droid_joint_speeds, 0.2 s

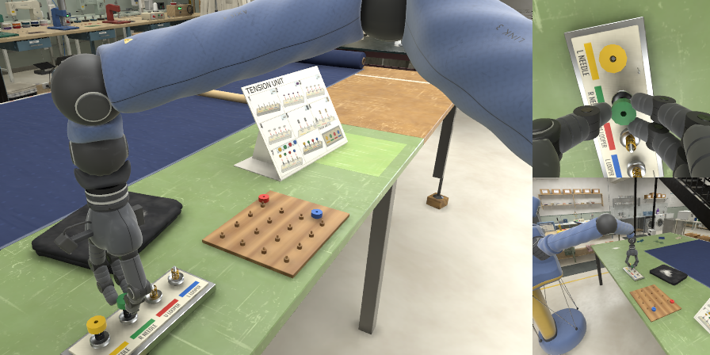R joints -59 130 51 98 -73 17 160, 777 -436 933, 0 0 -100, 91 -42 0, 18, tips 0 -21 177, 15 20 178, -15 18 178. Torso joints 616. Base. Camera 358 16 1422, 31 -85 -43, -94 -35 0

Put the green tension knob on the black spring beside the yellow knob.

[0.13, 0.07, -0.19, 0.00, 0.10, 0.10, -0.83, 0.84, 0.000, -0.012, 0.001, 0.000, 0.019, 0.003, 0.000, 0.017, 0.002, -0.003, 0.000, 0.000, 0.00]
